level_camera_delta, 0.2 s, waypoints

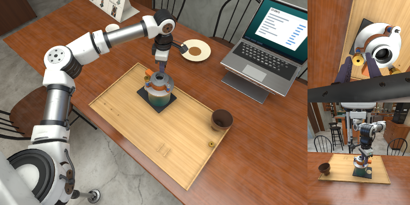R 28 608 543, 0 100 0, -20 0 -98, 32. Base. Camera 1537, -2 86 51, 100 2 0

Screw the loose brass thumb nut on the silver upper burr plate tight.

R500500500500477500485
